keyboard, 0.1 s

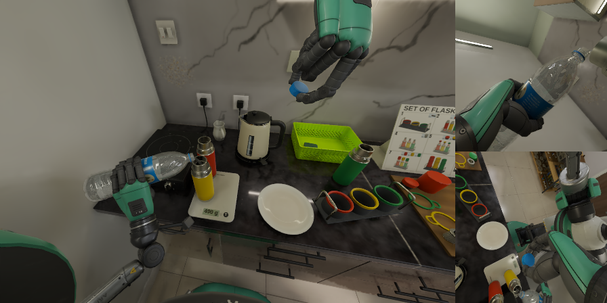R 127 93 271, -28 91 32, 33 40 -86, 23, tips 16 27 124, 23 65 125, 6 66 126, -10 43 56, -22 42 51. L -256 332 295, -42 1 91, -3 100 -2, 44, tips 21 -17 123, 19 -79 125, 3 -74 128, -12 -77 121, -28 -80 109. Base. Head 10 40. Camera 551, 0 67 74, 100 1 0

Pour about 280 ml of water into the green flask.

R> x15 L> x15
